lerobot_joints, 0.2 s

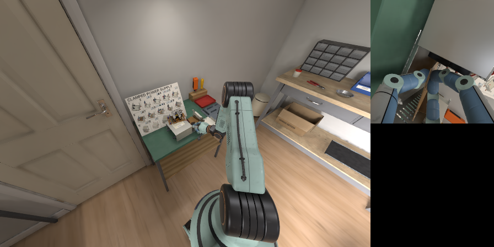R joints 42 61 106 -58 -58 20, 534 -265 38, 86 17 -48, 49 -6 87, 0, tips 0 -11 146, 5 2 145, -5 4 145. Torso joints 317. Base. Camera 34 165 769, 56 -39 -73, -57 -82 0
{"j1.pos": 41.9, "j2.pos": 61.0, "j3.pos": 106.3, "j4.pos": -57.9, "j5.pos": -58.3, "j6.pos": 19.5, "grip.pos": 0, "thumb_x.pos": 0.0, "thumb_y.pos": -10.9, "thumb_z.pos": 146.0, "index_x.pos": 5.3, "index_y.pos": 1.5, "index_z.pos": 145.1, "middle_x.pos": -4.7, "middle_y.pos": 4.2, "middle_z.pos": 145.3, "t1.pos": 316.9, "forward.pos": 0.0, "left.pos": 0.0, "turn_left.pos": 0.0}

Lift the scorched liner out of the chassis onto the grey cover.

{"j1.pos": 42.1, "j2.pos": 62.2, "j3.pos": 106.3, "j4.pos": -56.5, "j5.pos": -61.2, "j6.pos": 10.6, "grip.pos": 4, "thumb_x.pos": 0.0, "thumb_y.pos": 2.9, "thumb_z.pos": 137.2, "index_x.pos": -12.9, "index_y.pos": -7.6, "index_z.pos": 131.9, "middle_x.pos": 12.5, "middle_y.pos": -6.7, "middle_z.pos": 132.3, "t1.pos": 316.9, "forward.pos": 0.0, "left.pos": -0.1, "turn_left.pos": 0.0}
